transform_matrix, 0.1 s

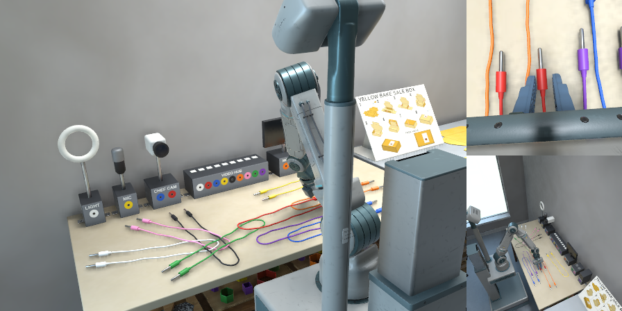R 434 -208 16, 2 -50 -87, -100 -3 -1, 22. Base. Camera -633 593 703, 86 -37 -35, -41 -91 -6
matrix: 0.023 -0.999 0.022 0.434 -0.868 -0.031 -0.495 -0.208 0.496 -0.007 -0.868 0.016; gripper: 0.022
base: 0.000 0.000 0.000

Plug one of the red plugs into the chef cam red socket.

matrix: 0.023 -0.999 0.022 0.434 -0.868 -0.031 -0.496 -0.208 0.496 -0.007 -0.868 0.016; gripper: 0.000
